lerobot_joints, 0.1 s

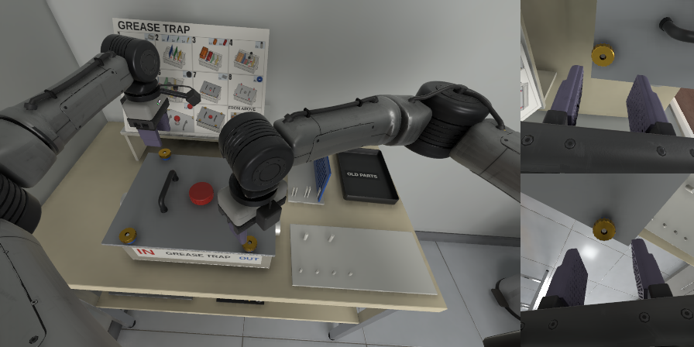R joints 87 -10 -87 97 88 -94 78, 338 182 243, 0 0 -100, 48 -87 1, 48. L joints 84 49 -80 78 85 -95 -76, 608 371 241, -1 0 -100, -97 25 1, 48. Torso joints 372. Base. Camera 129 223 615, 65 -15 -75, -17 -98 6
{"right_j1.pos": 87.3, "right_j2.pos": -10.1, "right_j3.pos": -86.9, "right_j4.pos": 97.1, "right_j5.pos": 87.8, "right_j6.pos": -94.2, "right_j7.pos": 78.0, "right_grip.pos": 51, "left_j1.pos": 84.2, "left_j2.pos": 48.9, "left_j3.pos": -79.7, "left_j4.pos": 77.5, "left_j5.pos": 85.3, "left_j6.pos": -95.3, "left_j7.pos": -76.2, "left_grip.pos": 51, "t1.pos": 372.5, "forward.pos": 0.0, "left.pos": 0.0, "turn_left.pos": 0.0}

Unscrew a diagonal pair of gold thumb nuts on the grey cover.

{"right_j1.pos": 87.1, "right_j2.pos": -10.6, "right_j3.pos": -86.8, "right_j4.pos": 96.7, "right_j5.pos": 88.0, "right_j6.pos": -94.1, "right_j7.pos": 77.6, "right_grip.pos": 51, "left_j1.pos": 84.4, "left_j2.pos": 48.3, "left_j3.pos": -79.7, "left_j4.pos": 76.5, "left_j5.pos": 84.9, "left_j6.pos": -95.1, "left_j7.pos": -78.0, "left_grip.pos": 51, "t1.pos": 372.6, "forward.pos": -0.2, "left.pos": 0.1, "turn_left.pos": 0.0}
